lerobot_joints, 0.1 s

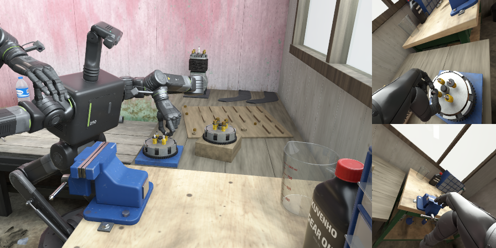R joints 164 90 -76 126 -80 103 -144, 329 -378 303, 35 0 -94, 94 1 35, 96, tips 15 -12 123, 21 106 124, 4 106 125, -13 107 122, -28 104 102. L joints 108 30 -73 126 68 -91 70, 448 23 85, 0 0 -100, -92 39 0, 7, tips 17 -31 107, 18 -61 108, 6 -45 63, -10 -42 57, -22 -41 51. Torso joints 126. Base. Camera 1056 -906 541, -46 82 -34, 87 50 2
{"right_j1.pos": 163.7, "right_j2.pos": 90.4, "right_j3.pos": -75.6, "right_j4.pos": 125.9, "right_j5.pos": -80.4, "right_j6.pos": 102.7, "right_j7.pos": -143.7, "right_grip.pos": 100, "right_thumb_x.pos": 14.9, "right_thumb_y.pos": -12.0, "right_thumb_z.pos": 123.1, "right_index_x.pos": 21.1, "right_index_y.pos": 105.6, "right_index_z.pos": 124.2, "right_middle_x.pos": 3.9, "right_middle_y.pos": 106.3, "right_middle_z.pos": 125.3, "right_ring_x.pos": -12.5, "right_ring_y.pos": 106.7, "right_ring_z.pos": 121.6, "right_little_x.pos": -28.2, "right_little_y.pos": 104.4, "right_little_z.pos": 102.2, "left_j1.pos": 107.9, "left_j2.pos": 30.5, "left_j3.pos": -73.3, "left_j4.pos": 126.0, "left_j5.pos": 67.6, "left_j6.pos": -91.4, "left_j7.pos": 69.9, "left_grip.pos": 7, "left_thumb_x.pos": 17.4, "left_thumb_y.pos": -31.0, "left_thumb_z.pos": 106.7, "left_index_x.pos": 18.1, "left_index_y.pos": -61.4, "left_index_z.pos": 108.0, "left_middle_x.pos": 6.4, "left_middle_y.pos": -44.6, "left_middle_z.pos": 63.1, "left_ring_x.pos": -10.1, "left_ring_y.pos": -42.2, "left_ring_z.pos": 56.6, "left_little_x.pos": -21.8, "left_little_y.pos": -41.4, "left_little_z.pos": 51.5, "t1.pos": 125.6, "forward.pos": 0.0, "left.pos": 0.0, "turn_left.pos": 0.0}

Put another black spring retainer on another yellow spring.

{"right_j1.pos": 163.7, "right_j2.pos": 90.4, "right_j3.pos": -75.6, "right_j4.pos": 125.9, "right_j5.pos": -80.4, "right_j6.pos": 102.7, "right_j7.pos": -143.7, "right_grip.pos": 100, "right_thumb_x.pos": 14.9, "right_thumb_y.pos": -12.0, "right_thumb_z.pos": 123.1, "right_index_x.pos": 21.1, "right_index_y.pos": 105.6, "right_index_z.pos": 124.2, "right_middle_x.pos": 3.9, "right_middle_y.pos": 106.3, "right_middle_z.pos": 125.3, "right_ring_x.pos": -12.6, "right_ring_y.pos": 106.7, "right_ring_z.pos": 121.6, "right_little_x.pos": -28.2, "right_little_y.pos": 104.3, "right_little_z.pos": 102.2, "left_j1.pos": 107.8, "left_j2.pos": 30.4, "left_j3.pos": -73.4, "left_j4.pos": 126.1, "left_j5.pos": 67.4, "left_j6.pos": -91.4, "left_j7.pos": 70.0, "left_grip.pos": 4, "left_thumb_x.pos": 17.4, "left_thumb_y.pos": -32.0, "left_thumb_z.pos": 106.7, "left_index_x.pos": 18.1, "left_index_y.pos": -60.4, "left_index_z.pos": 108.0, "left_middle_x.pos": 6.4, "left_middle_y.pos": -44.6, "left_middle_z.pos": 63.0, "left_ring_x.pos": -10.6, "left_ring_y.pos": -41.7, "left_ring_z.pos": 57.1, "left_little_x.pos": -21.1, "left_little_y.pos": -40.5, "left_little_z.pos": 52.1, "t1.pos": 125.7, "forward.pos": 0.0, "left.pos": 0.0, "turn_left.pos": 0.0}
